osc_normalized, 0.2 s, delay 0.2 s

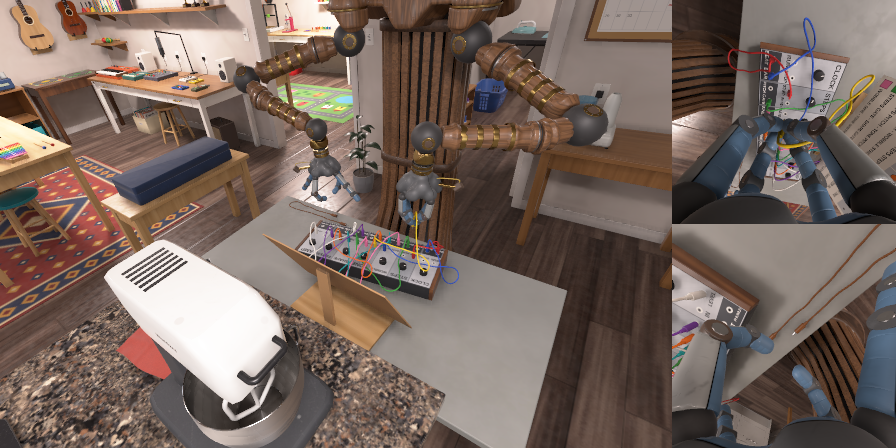R 422 -150 120, 4 13 -99, -100 6 -3, 44, tips 0 -32 163, 146 0 158, 0 31 163, -146 0 157. L 518 269 212, -2 -8 -100, 46 88 -8, 4, tips 0 9 178, 13 -1 179, 0 -15 179, -11 -1 178. Base. Camera 1362 641 879, -62 -51 -59, -58 81 -9

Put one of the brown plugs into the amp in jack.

[-0.035, 0.004, -0.146, -0.049, 0.020, 0.012, 0.56, 0.000, 0.000, 0.000, 0.000, 0.000, 0.000, 0.000, 0.000, 0.000, 0.000, 0.000, 0.000, -0.039, 0.004, -0.218, 0.028, -0.011, -0.058, 1.00, 0.000, 0.034, 0.025, 0.047, -0.001, 0.050, 0.000, -0.041, 0.047, -0.047, 0.000, 0.050, 0.000, 0.000, 0.000]
